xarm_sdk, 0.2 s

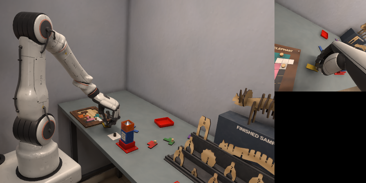R 503 95 52, 0 0 -100, 82 -58 0, 1, tips 22 55 177, 34 79 179, 9 75 178, -14 58 88, -30 57 80. Base. Camera -255 -775 665, 70 62 -34, 67 -74 5
arm.set_servo_cartesian([502.6, 95.0, 51.7, -180.0, -0.3, 54.9])
arm.set_gripper_position(5)
arm.move_thumb(21.7, 54.8, 176.6)
arm.move_index(34.4, 78.8, 178.7)
arm.move_middle(9.2, 75.1, 177.7)
arm.move_ring(-13.7, 58.1, 88.5)
arm.move_little(-29.9, 56.8, 79.9)
base.move(0.0, 0.0, 0.0)

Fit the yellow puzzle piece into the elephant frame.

arm.set_servo_cartesian([503.3, 104.4, 61.1, -180.7, -0.2, 52.4])
arm.set_gripper_position(0)
arm.move_thumb(22.3, 58.7, 175.6)
arm.move_index(33.5, 76.9, 177.7)
arm.move_middle(9.1, 74.2, 177.3)
arm.move_ring(-13.8, 57.6, 88.7)
arm.move_little(-29.4, 56.8, 79.9)
